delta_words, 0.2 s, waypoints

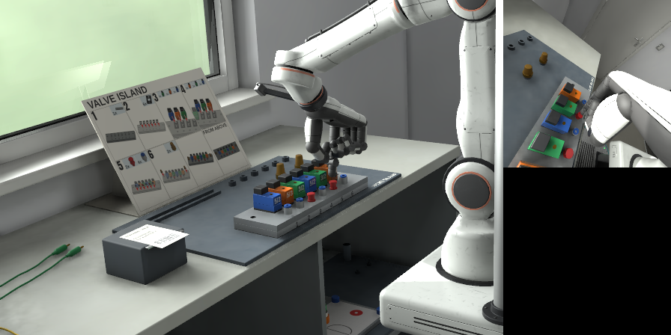R 140 573 1814, 0 100 0, 68 0 73, 0, tips 30 62 114, 24 69 177, 8 62 106, -14 57 94, -31 55 85. Base. Camera 656, -2 29 96, 100 8 0

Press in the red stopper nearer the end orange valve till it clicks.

R right 0 tipaway 0t500500500i500499500m500500501r500500500l500500501 B500499500
